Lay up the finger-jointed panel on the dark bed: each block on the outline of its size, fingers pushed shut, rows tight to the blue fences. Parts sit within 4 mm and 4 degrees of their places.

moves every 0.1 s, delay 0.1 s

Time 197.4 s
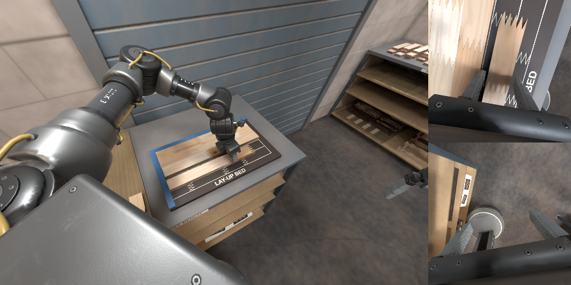C548 R627607289500600500587500451110e642519233 L519649362521597512548500412054e451553361 E529549

L449493493499487501500e460493499
L443499492499485501500e452498496
L443500492499485501500e453499494
L442500492499484501500e453499492
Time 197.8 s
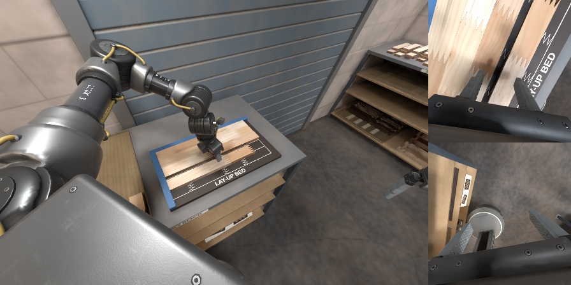C548 R627607289500600500587500451110e643519233 L498645359518597515564500423058e435550360 E529549

L442500491499484501500
L443499491499484501500
L442500491499484501500
L442501490499484501500
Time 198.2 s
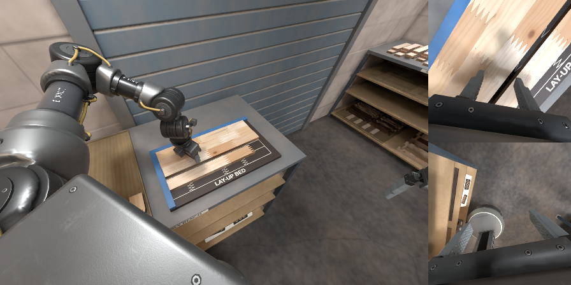C548 R627607289500600500587500451110e643519233 L475645356513598517580500440058e415549356 E529549

L443500489499484501500
L444499487499484501500
L444499484499482501500
L445500482499482501500
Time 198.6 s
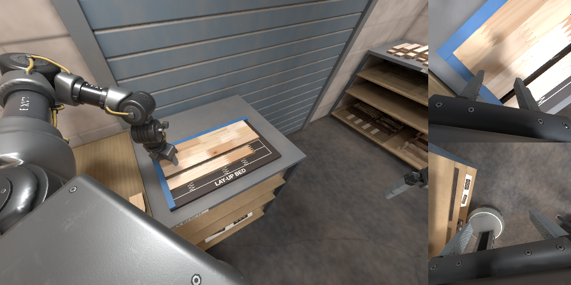C548 R627607289500600500587500451110e643519233 L451645351508598518591500459058e393550345 E529549

L445500480498481501500
L447500479498481501500
L448500476499481500500
L451500474499481500500
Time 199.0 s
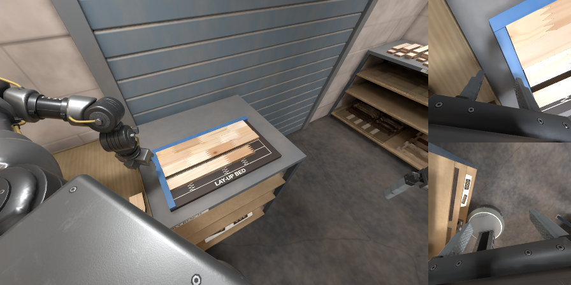C548 R627607289500600500587500451110e643519233 L432645344503598518598500482058e374553328 E529549

L453500472499480500500
L454500471498480501500e472503446
L456499471498481501500e477496446
L456499470498480500500e481486445
